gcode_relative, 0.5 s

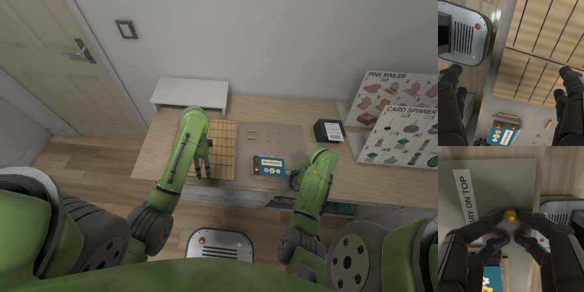R 402 -324 27, 0 0 -100, -100 0 0, 18, tips 18 -17 146, 18 16 147, -18 12 148, -18 -9 147. L 415 111 167, 0 0 -100, 97 26 0, 126, tips 18 74 147, 18 -75 147, -18 -74 147, -18 74 147. Base. Camera 98 7 816, 51 5 -86, 10 -99 0

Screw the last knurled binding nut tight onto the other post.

T1 G91 G1 X0.0 Y-0.1 Z0.2 A0.0 B0.0 C0.0 S0.0
T1 M100 (thumb) 0.0 15.7 -6.3
T1 M100 (index) 0.0 -23.8 -10.1
T1 M100 (middle) 0.0 -20.3 -11.8
T1 M100 (ring) 0.0 20.3 -11.0
T2 G91 G1 X0.5 Y0.0 Z-0.2
